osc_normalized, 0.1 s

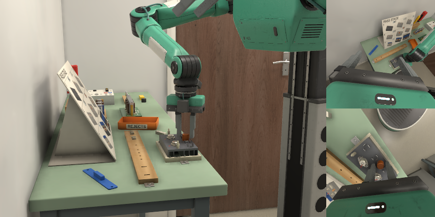R 482 66 60, 0 -1 -100, -73 69 0, 30. L 613 310 422, 45 -61 -65, -80 -60 0, 110. Base. Camera 1067 1077 388, -44 -87 -21, -89 45 -1

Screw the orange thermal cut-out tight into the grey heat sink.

[0.000, 0.000, 0.000, 0.000, 0.001, 0.017, 0.45, 0.000, 0.000, 0.000, 0.000, 0.000, 0.000, -1.00, 0.000, 0.000, 0.000]
